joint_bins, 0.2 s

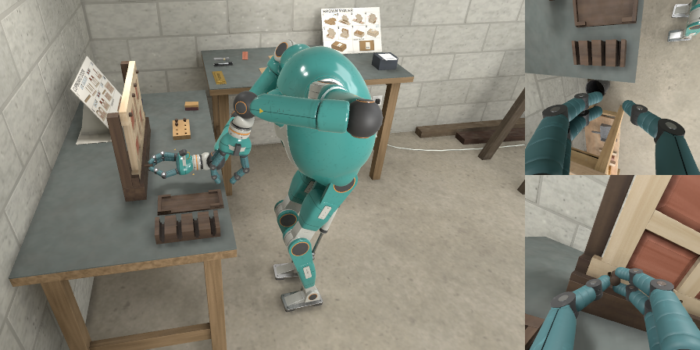R joints 55 7 -58 71 -56 -65 158, 628 50 863, 100 0 1, 0 -90 44, 3, tips 0 -11 145, 12 12 146, -12 7 146. L joints 115 114 -94 128 96 -73 36, 392 395 1021, 28 0 -96, -96 3 -28, 27, tips 0 23 146, 12 -22 147, -12 -22 147. Torso joints 454. Base. Camera 481 1363 1703, -16 -80 -57, -98 19 1

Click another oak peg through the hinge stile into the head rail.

130 123 131 121 132 128 126 0 128 128 128 128 128 128 128 128 128 128 128 128 128 128 128 128 56 128 128 128 128 128 128 128 128 128 128 128 128 128
